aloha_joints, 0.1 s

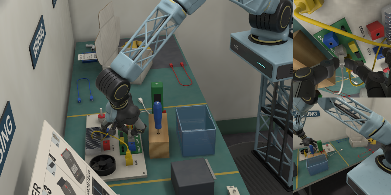R joints -32 56 -15 77 -3 69 65, 737 208 71, -23 -37 -90, 74 -66 8, 5, tips 0 -16 174, 30 95 176, 0 12 177, -30 95 176. Torso joints 508. Base. Camera 1009 1405 893, -24 -84 -49, -95 30 -5
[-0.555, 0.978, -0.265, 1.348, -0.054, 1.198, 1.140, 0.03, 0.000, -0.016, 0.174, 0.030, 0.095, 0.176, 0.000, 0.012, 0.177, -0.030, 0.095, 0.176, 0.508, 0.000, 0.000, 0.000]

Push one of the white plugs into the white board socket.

[-0.554, 0.989, -0.263, 1.345, -0.053, 1.192, 1.141, 0.00, 0.000, 0.018, 0.155, 0.030, 0.095, 0.176, 0.000, -0.040, 0.137, -0.030, 0.095, 0.176, 0.507, 0.000, 0.000, 0.000]
